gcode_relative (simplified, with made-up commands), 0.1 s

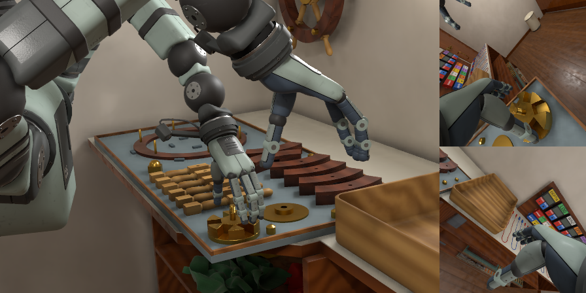R 443 -412 239, 0 1 -100, 100 7 0, 81, tips 13 -10 103, 18 89 104, 3 90 105, -11 90 102. L 394 -94 62, 0 0 -100, -35 94 1, 81, tips 13 10 103, 18 -89 104, 3 -89 105, -11 -90 102. Base. Camera 267 -1051 438, 11 96 -27, 99 -14 -7

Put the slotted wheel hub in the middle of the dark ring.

T1 G91 G1 X-0.4 Y0.2 Z0.2
T2 G91 G1 X-0.7 Y0.7 Z-0.7
